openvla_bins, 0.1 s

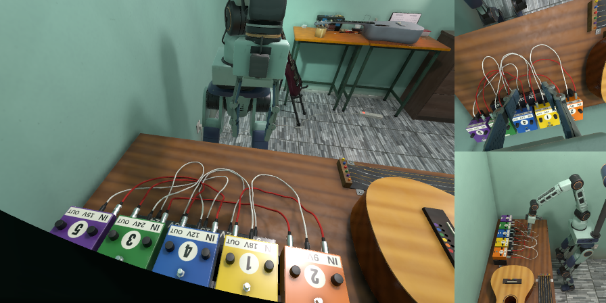R 56 -51 485, -4 83 56, 98 13 -12, 60. Base. Camera 545, 1 -73 -69

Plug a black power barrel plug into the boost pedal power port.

127 121 131 128 128 128 110 128 128 128
